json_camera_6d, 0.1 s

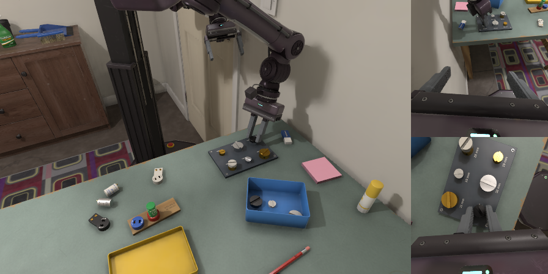R 154 -3 794, -20 90 40, -73 -41 54, 24. L 81 -316 960, 22 96 -14, -97 21 -12, 110. Camera 548, -5 -77 -64
{"right": {"position": [0.154, -0.003, 0.794], "rotation": [-0.648, 0.180, -0.740, -0.734, -0.406, 0.544], "gripper": 0.024}, "left": {"position": [0.081, -0.316, 0.960], "rotation": [0.086, -0.167, -0.982, -0.971, 0.208, -0.120], "gripper": 0.110}}

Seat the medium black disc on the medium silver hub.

{"right": {"position": [0.154, 0.000, 0.797], "rotation": [-0.648, 0.187, -0.738, -0.735, -0.408, 0.542], "gripper": 0.000}, "left": {"position": [0.081, -0.317, 0.960], "rotation": [0.085, -0.165, -0.983, -0.971, 0.208, -0.119], "gripper": 0.110}}
